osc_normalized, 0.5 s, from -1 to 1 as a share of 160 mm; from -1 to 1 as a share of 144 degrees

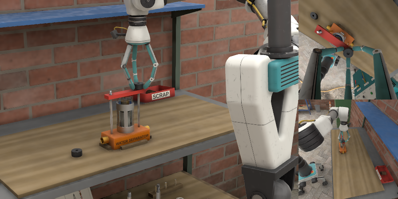R 578 -158 204, 0 0 -100, -11 -99 0, 34, tips 0 -24 199, 20 12 199, -20 12 199. Base. Camera -491 1066 637, 61 -74 -29, -77 -64 -1

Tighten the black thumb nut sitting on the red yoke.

[0.000, -0.004, 0.002, -0.001, -0.002, 0.175, 0.54, 0.000, -0.013, 0.000, 0.017, 0.007, 0.000, -0.010, 0.005, 0.000, 0.000, 0.000, 0.000]
